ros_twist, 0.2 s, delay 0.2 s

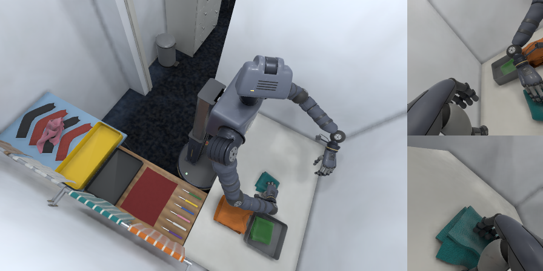R 490 -76 803, 0 19 -98, -3 98 19, 74, tips 15 1 124, 21 90 126, 4 90 125, -13 90 121, -28 90 109. L 621 117 1078, 9 -26 -96, -31 91 -28, 48, tips 15 -16 124, 21 -79 125, 4 -78 125, -13 -79 121, -28 -81 109. Base. Camera 48 -497 2085, -10 38 -92, 85 51 12

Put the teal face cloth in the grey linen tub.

right_twist: {linear: {x: 0.001, y: 0.014, z: 0.002}, angular: {x: 0.09, y: 0.01, z: 0.00}}
right_gripper: {position: 0.048}
right_thumb: {thumb_x: 0.000, thumb_y: 0.000, thumb_z: 0.000}
right_index: {index_x: 0.000, index_y: -0.005, index_z: 0.000}
right_middle: {middle_x: 0.000, middle_y: -0.005, middle_z: 0.001}
right_ring: {ring_x: 0.000, ring_y: -0.006, ring_z: 0.000}
right_little: {little_x: 0.000, little_y: 0.000, little_z: 0.000}
left_twist: {linear: {x: 0.000, y: 0.000, z: 0.000}, angular: {x: 0.00, y: 0.00, z: 0.00}}
left_gripper: {position: 0.048}
left_thumb: {thumb_x: 0.000, thumb_y: 0.000, thumb_z: 0.000}
left_index: {index_x: 0.000, index_y: 0.000, index_z: 0.000}
left_middle: {middle_x: 0.000, middle_y: 0.000, middle_z: 0.000}
left_ring: {ring_x: 0.000, ring_y: 0.000, ring_z: 0.000}
left_little: {little_x: 0.000, little_y: 0.000, little_z: 0.000}
cmd_vel: {linear: {x: 0.000, y: 0.000}, angular: {z: 0.00}}
